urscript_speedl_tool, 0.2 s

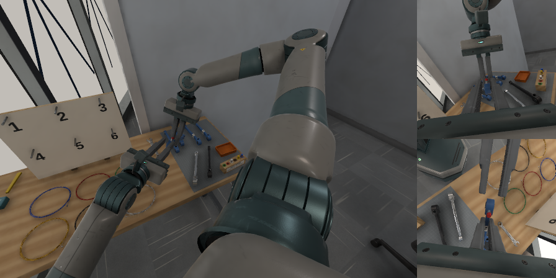R -138 476 567, -31 94 -11, -91 -26 31, 9. L -147 421 491, 26 19 95, 92 26 -30, 24. Camera 625, 0 63 77, 100 0 0

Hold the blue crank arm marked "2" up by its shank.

speedl(in_tool([0.004, 0.000, -0.002, 0.00, 0.00, 0.00]), a=5) # right
rq_move(254) # right
speedl(in_tool([0.000, -0.001, -0.002, 0.00, 0.00, 0.00]), a=5) # left
rq_move(208) # left
